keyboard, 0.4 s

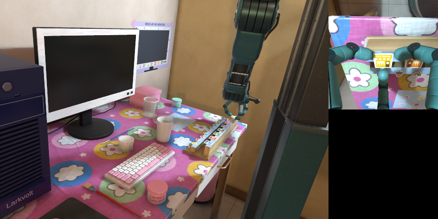R 440 486 1243, 0 100 0, -87 0 -49, 40, tips 0 -28 137, 24 14 136, -24 14 136. Base. Camera 548, 4 36 93, 99 -11 0

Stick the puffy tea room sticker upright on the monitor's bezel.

> a1 f1 x7 thumb 0 7 0 index -4 -2 0 middle 4 -2 0
